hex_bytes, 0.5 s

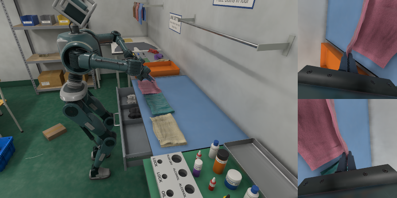R 27 570 1217, 70 70 15, 68 -72 14, 4. L -19 565 1415, 71 69 15, -67 72 -15, 3. Base. Camera 1472, 0 52 86, 100 0 0

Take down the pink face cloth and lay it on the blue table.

7FC53D7DF77C801801F577FAADE7DB882804801F7E800800800
